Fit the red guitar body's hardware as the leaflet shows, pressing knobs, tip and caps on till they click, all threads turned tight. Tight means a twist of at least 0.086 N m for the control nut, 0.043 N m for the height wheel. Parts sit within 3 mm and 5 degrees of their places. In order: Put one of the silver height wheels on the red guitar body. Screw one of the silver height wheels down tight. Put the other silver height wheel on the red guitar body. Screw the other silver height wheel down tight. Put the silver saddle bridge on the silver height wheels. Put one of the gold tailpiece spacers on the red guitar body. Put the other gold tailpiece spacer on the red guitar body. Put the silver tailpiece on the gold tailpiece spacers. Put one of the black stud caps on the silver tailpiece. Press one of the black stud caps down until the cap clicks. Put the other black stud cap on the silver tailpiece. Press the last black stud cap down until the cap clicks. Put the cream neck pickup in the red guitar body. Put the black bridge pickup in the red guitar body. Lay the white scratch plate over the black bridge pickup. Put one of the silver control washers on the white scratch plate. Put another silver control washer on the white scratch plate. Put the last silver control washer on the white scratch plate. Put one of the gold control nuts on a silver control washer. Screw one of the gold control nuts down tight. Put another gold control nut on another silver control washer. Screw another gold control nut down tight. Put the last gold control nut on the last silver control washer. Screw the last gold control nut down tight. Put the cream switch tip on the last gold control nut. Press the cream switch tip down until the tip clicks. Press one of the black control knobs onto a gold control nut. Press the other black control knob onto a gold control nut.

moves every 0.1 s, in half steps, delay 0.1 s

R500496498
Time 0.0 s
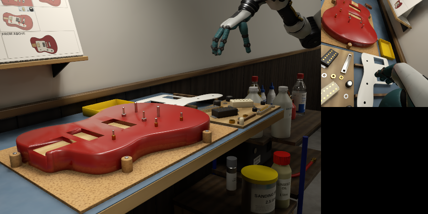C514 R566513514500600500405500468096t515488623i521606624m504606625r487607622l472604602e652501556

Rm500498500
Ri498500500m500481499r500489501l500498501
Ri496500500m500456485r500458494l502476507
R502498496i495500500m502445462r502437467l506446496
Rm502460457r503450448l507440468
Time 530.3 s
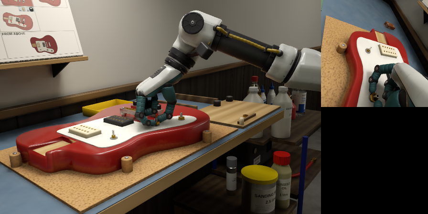C514 R499547415500600500403500477000t509536606i526555607m507545568r490541561l478540555e589517386

Ri497496498
Rt506504498i497496498
Ri496496498m500500501
Rt506504497i496496497
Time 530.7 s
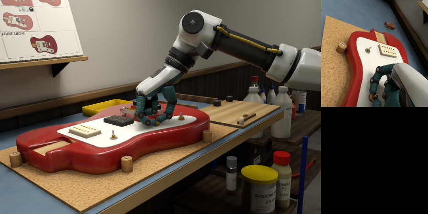C514 R498547415500600500403500477000t511536606i524556608m507545569r490541562l478540556e589517386

Rt506504497i496496497l501500501
Rt507505497i497496497
hold
Rt505506497
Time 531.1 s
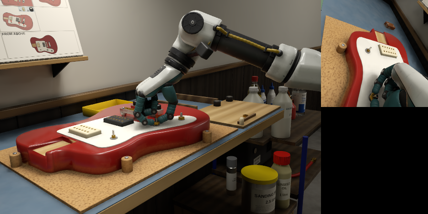C514 R498547415500600500403500477002t516534606i519558608m507545569r490541562l479540556e589517386

Rt503499500i499501500
Rt503498499i499504500
Rt502497499i499505500
Rt499498500i502504500
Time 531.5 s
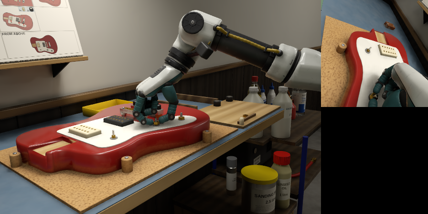C514 R499547415500600500403500477006t519532606i518561608m507545569r490541562l479540556e589517386

Rt493500500i506501500
Rt489502500i509498500
Rt489502500i508496500
Rt495503500i504495499r500499501
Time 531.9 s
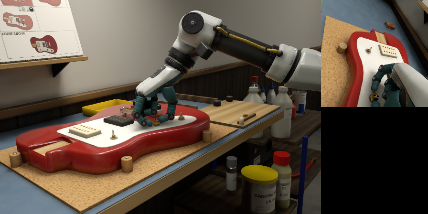C514 R498547415500600500403500477005t509533606i527561608m507545569r490541562l479540556e589517386

Rt501505499i499494498
Rt505508499i496492498
Rt506506499i495493498
Ri496495498
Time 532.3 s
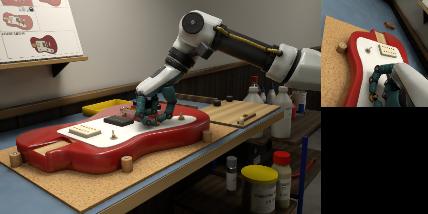C514 R498547415500600500403500477000t509536606i527556608m507545569r490540563l479540557e589517386

Rt506505497
Rt506505497i497495497
Rt507505497i496496497
R500500498t507505498i496496497
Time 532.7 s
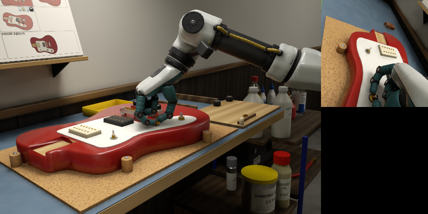C514 R499547415500600500403500477001t512535606i524557609m507545569r490540563l479540557e589517386

Rt506505498i496495497
Rt506505497i497495497
hold
Rt503500500i498500500
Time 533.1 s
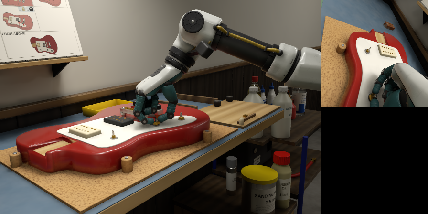C514 R499547415499600500403500477003t516534606i519558608m507545569r490540563l479540557e589517386

Rt503499500i499502500
Rt503497500i499505500
Rt501498499i501504499
Rt495499500i504502500
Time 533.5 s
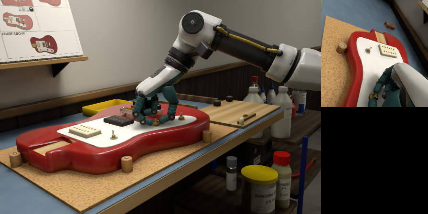C514 R498548415500600500403500477006t519532606i518562608m507545569r490540563l479540557e589517386

Rt490501500i508499500
Rt489502500i510496500
Rt492503500i506496500
Rt499505499i501494499
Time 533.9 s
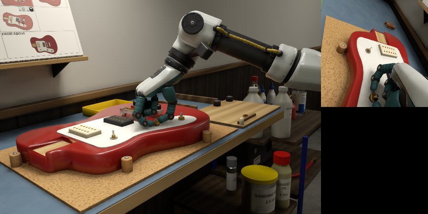C514 R498548415500600500403500477004t508533606i529560608m507545569r490540563l479540557e589517386

Rt503507499i496493498
Rt505508498i495492497
Rt506505499i497495499
Ri497496498
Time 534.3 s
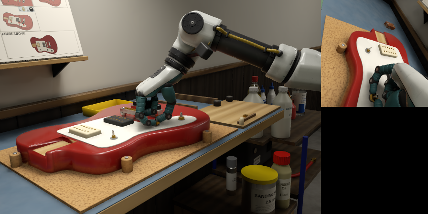C514 R498547415500600500403500477000t509537606i526555608m507545569r490540563l479540557e589517386

Rt506503498i497497498
Rt506503497i496497497
Rt506504497
Rt507504497i497496497
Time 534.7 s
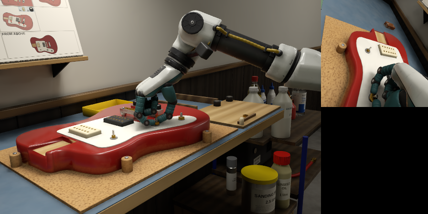C514 R498548415500600500403500477000t513535606i523557608m507545569r490540563l479540557e589517386

Ri497496498
Rt506505497
Rt505505497
Rt503499500i499502500
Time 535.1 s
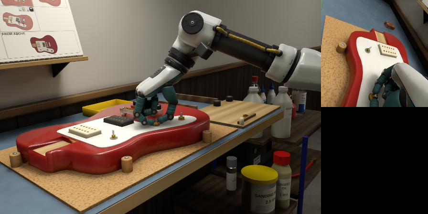C514 R498548415500600500403500477002t517534606i519558608m507545569r490540563l479540557e589517386

Rt503498499i499505500
Rt501497500i499505500
Rt498498500i503503500
Rt492500500i507500500
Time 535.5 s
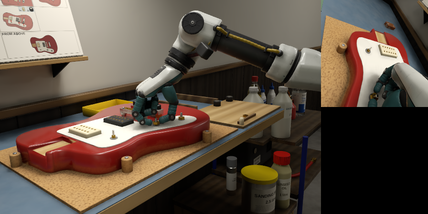C514 R498548415500600500403500477007t519532606i518563608m507545569r490540563l479540557e589517386

Rt489502500i509497500
Rt490502500i507496500
Rt496504499i503495499
Rt502506499i498493498
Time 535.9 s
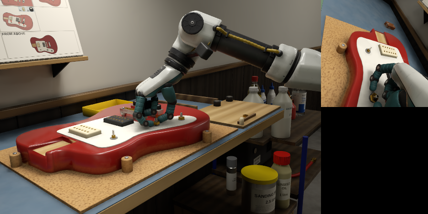C514 R498548415500600500403500477003t507534606i528559608m507545569r490540563l479540557e589517386

Rt506508499i496492498
Rt506506499i496494498
hold
Rt506504498
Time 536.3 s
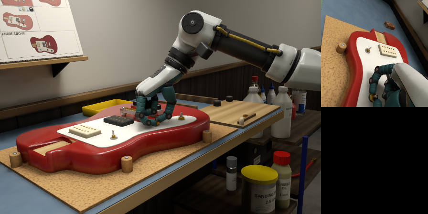C514 R498547415500600500403500477000t510537606i526555608m507545569r490540563l479540557e589517386

Ri496497498
Rt507504497i496497497
Rt507504497i496497497
Rt507505497i497496497
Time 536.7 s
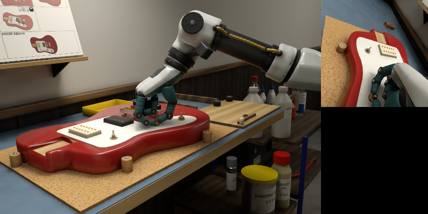C514 R498547415500600500403500477001t514535606i522557608m507545569r490540563l479540557e589517386

Rt506505497i497496497
Rt505505497i498495498
Rt503499500i499501500
Rt502498499i499504500
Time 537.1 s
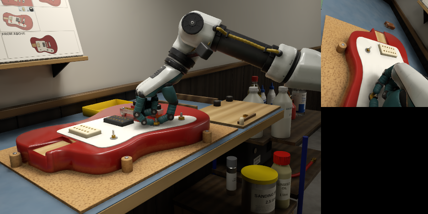C514 R498548415500600500403500477002t518534606i518558608m507545569r490540563l479540557e589517386

Rt502497500i499505500
Rt499498500i501504500
Rt495499500i506501500
Rt490501500i509498500
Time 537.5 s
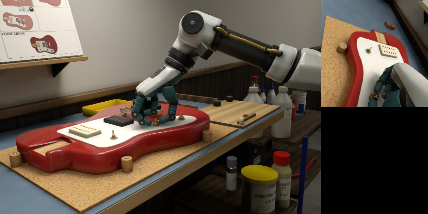C514 R498548415500600500403500477008t517531606i520563608m507545569r490540563l479540557e589517386

Rt489502500i509496500
Rt494503500i505495500
Rt500505499i500494499
Rt504508499i496493498
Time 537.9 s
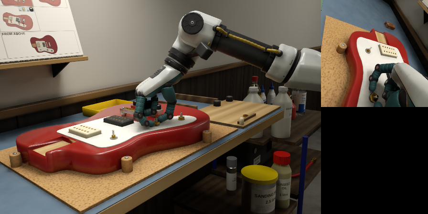C514 R498548415500600500403500477002t508534606i528558608m507545569r490540563l479540557e589517386

Rt505508498i495493497
Rt505505499
Rt505504498i497496498
Rt506504498i497496498
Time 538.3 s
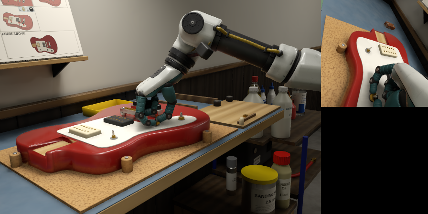C514 R498547415500600500403500477000t510537606i526555608m507545569r490540563l479540557e589517386

Rt506504498i496496498
Rt506504497i496496497
Rt507505497
Ri497496497
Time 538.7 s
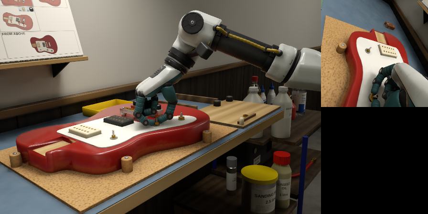C514 R498547415500600500403500477001t514535606i521557608m507545569r490540563l479540557e589517386

Rt506506497
hold
Rt502499499i499502500
Rt502497499i499505500
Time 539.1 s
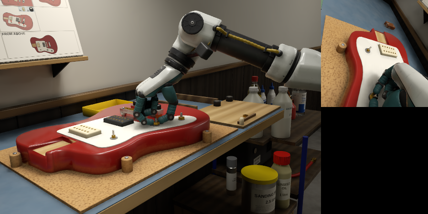C514 R498548415500600500403500477003t518534606i518558608m507545569r490540563l479540557e589517386

Rt501497500i500505500
Rt497499500i504503500
Rt492501500i508499500
Rt489502500i510497500
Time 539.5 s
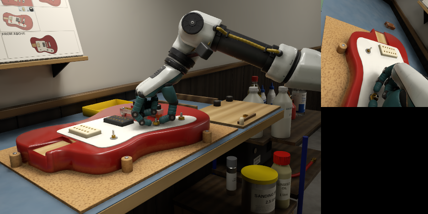C514 R498548415500600500403500477007t517532606i521563608m507545569r490540563l479540557e589517386

Rt492503500i507496500
Rt497504500i502495499
Rt502506499i497493498
Rt505508498i495492497
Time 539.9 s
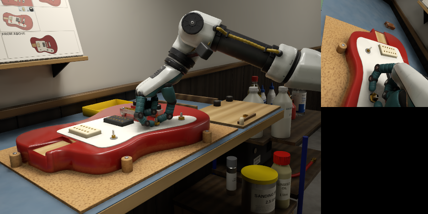C514 R498548415500600500403500477000t508535606i528556607m507545569r490540563l479540557e589517386

Rt506506498
Ri497496498
Rt506504498i497496498
Rt506504498i496496498
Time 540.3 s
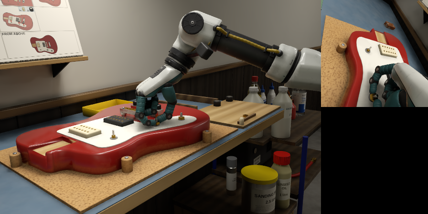C514 R498548415500600500403500477000t511536606i526556608m507545569r490540563l479540557e589517386

Rt506504498i496497498
Rt507504497i496496497
Ri497496497
Rt506506497i497496497
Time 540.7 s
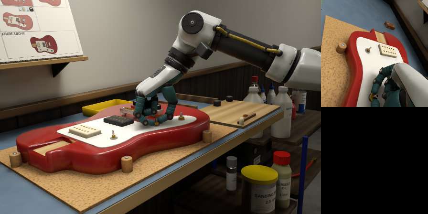C514 R498548415500600500403500477002t515534606i521557608m507545569r490540563l479540557e589517386

Rt505506497
Rt503499500i499501500
Rt502498499i500504500
Rt501497500i499505500
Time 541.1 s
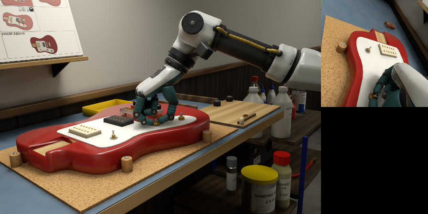C514 R498547415500600500403500477004t519533606i518560608m507545569r490540563l479540557e589517386

Rt498498500i502504500
Rt493500500i506501500
Rt490502500i510497500
Rt490503500i508496500
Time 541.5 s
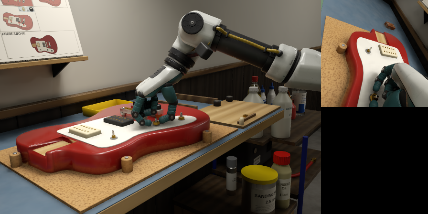C514 R498548415500600500403500477007t512532606i524562608m507545569r490540563l479540557e589517386

Rt495503500i504495500
Rt501505499i499494498
Rt505507498i496492497
Rt506506499i496494498
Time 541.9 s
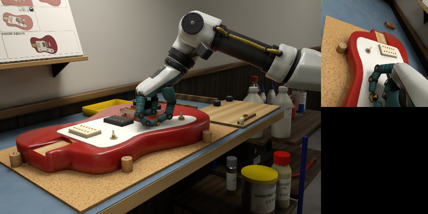C514 R498548415500600500403500477000t509536606i527555607m507545569r490540563l479540557e589517386

hold
Rt505504498i496496498
Rt505504497
Rt506504497i496496497
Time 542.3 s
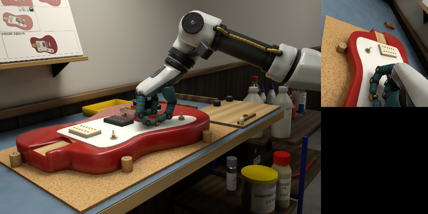C514 R498547415500600500403500477000t511536606i525556608m507545569r490540563l479540557e589517386

Rt506505497i496496497
Rt507505497
Rt506505497i497496497
Rt506506497
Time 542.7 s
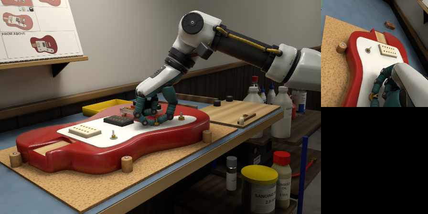C514 R498548415500600500403500477002t516534606i520558608m507545569r490540563l479540557e589517386

Rt503499500i499501500
Rt502499499i499503500
Rt501497499i499505500
Rt500498499i501504499
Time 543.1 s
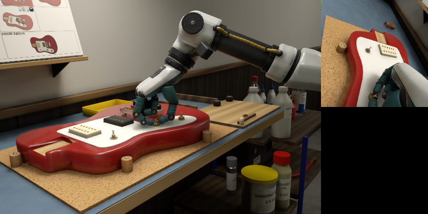C514 R498547415500600500403500477005t519533606i518561608m507545569r490540563l479540557e589517386

Rt496499500i505502500
Rt491501500i509499500
Rt489502500i509496500
Rt492503500i505495500
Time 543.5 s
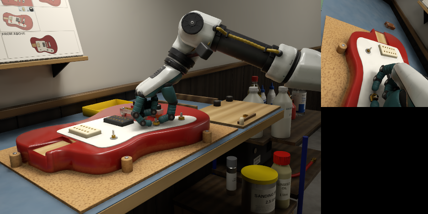C514 R498548415500600500403500477006t510532605i527562608m507545569r490540563l479540557e589517386

Rt499504500i501494499
Rt504507499i497493498
Rt505508499i495493498
Rt505506499
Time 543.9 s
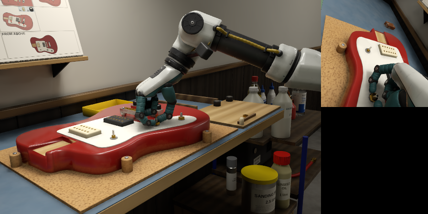C514 R498547415500600500403500477000t508536606i527556608m507545569r490540563l479540557e589517386

Rt506505498
Ri497496497
Rt506504497
Rt507504497i497496497
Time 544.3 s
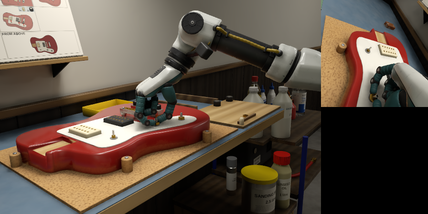C514 R498548415500600500403500477000t511536606i524556608m507545569r490540563l479540557e589517386

Rt507504497i496496497
Rt507505497
Rt506505497
Ri499495498
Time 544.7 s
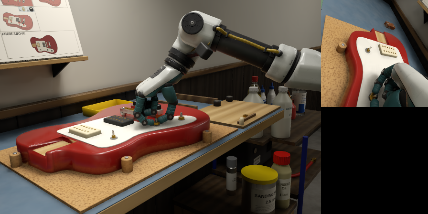C514 R498548415500600500403500477002t516534606i520558608m507545569r490540563l479540557e589517386

Rt503499500i499502500
Rt503498499i499505500
Rt501497499
Rt497498500i502503500
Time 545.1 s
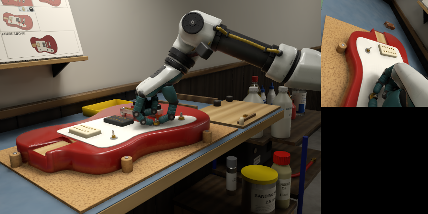C514 R498547415500600500403500477006t519532605i518562608m507545569r490540563l479540557e589517386

Rt492500500i507500500
Rt490502500i510497500
Rt491503500
Rt496504500i503495499
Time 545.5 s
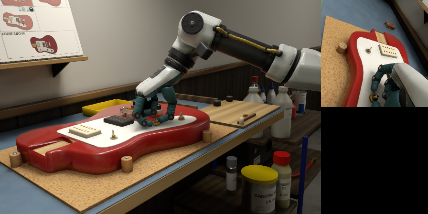C514 R498548415500600500403500477005t510532606i527561608m507545569r490540563l479540557e589517386

Rt502506499i498494498
Rt505507499i496492498
Rt506506498i496494498
Rt506505498
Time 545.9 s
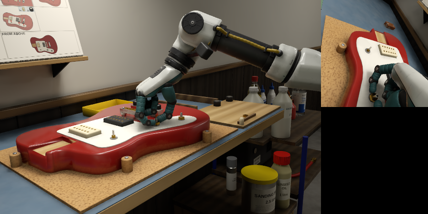C514 R498547415500600500403500477000t508536607i527556608m507545569r490540563l479540557e589517386

Ri496495497
Rt507505497i496496497
Rt507505497i495496497
Rt508506497
